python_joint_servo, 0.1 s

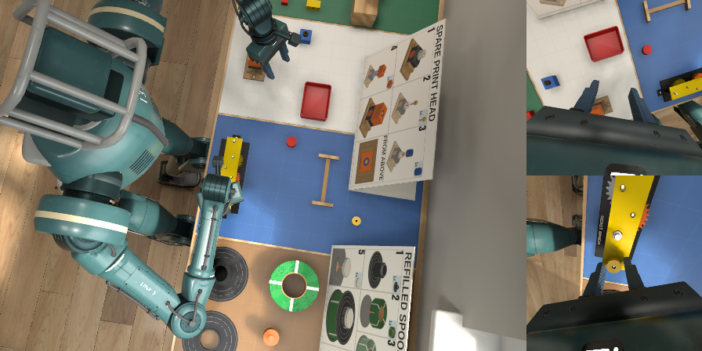R joints 50 31 -76 128 59 -103 153, 289 -81 64, -1 -1 -100, 90 43 -1, 33. L joints 76 84 -79 132 -100 70 20, 379 290 175, 31 -17 -94, -49 -87 -1, 54. Torso joints 373. Base. Camera 424 -274 1368, -3 22 -98, 99 16 1
right.servo_j([0.881, 0.548, -1.325, 2.228, 1.023, -1.806, 2.670])
right.gripper.move(0.033)
left.servo_j([1.320, 1.467, -1.371, 2.312, -1.750, 1.219, 0.349])
left.gripper.move(0.054)
torso.move(0.373)
base.move(0.000, 0.000, 0.000)

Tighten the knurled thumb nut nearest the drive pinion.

right.servo_j([0.922, 0.561, -1.366, 2.231, 1.046, -1.765, 2.382])
